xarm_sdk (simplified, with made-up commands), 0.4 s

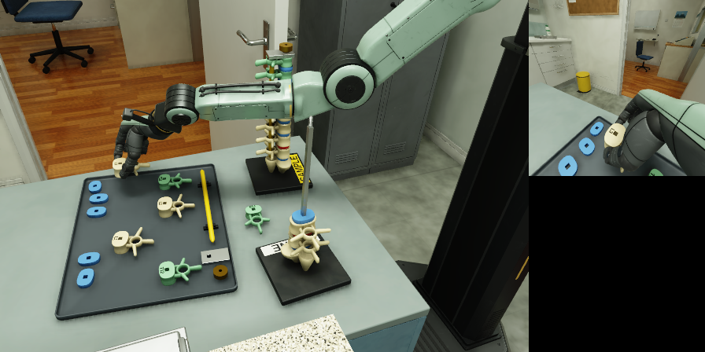R 822 -299 82, 51 8 -86, 17 -99 0, 28, tips 20 24 148, 19 88 150, 8 54 76, -13 52 67. Base. Camera 766 610 686, -26 -75 -60, -95 32 0
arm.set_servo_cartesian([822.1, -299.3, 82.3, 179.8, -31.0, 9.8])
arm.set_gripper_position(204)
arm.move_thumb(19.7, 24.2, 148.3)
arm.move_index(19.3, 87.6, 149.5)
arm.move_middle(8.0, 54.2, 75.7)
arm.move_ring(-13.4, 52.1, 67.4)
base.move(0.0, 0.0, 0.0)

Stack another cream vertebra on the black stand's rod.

arm.set_servo_cartesian([822.4, -298.6, 124.4, 179.8, -30.9, 9.8])
arm.set_gripper_position(92)
arm.move_thumb(20.9, 38.4, 146.0)
arm.move_index(21.0, 73.4, 146.6)
arm.move_middle(8.0, 53.4, 76.3)
arm.move_ring(-13.4, 52.2, 67.4)
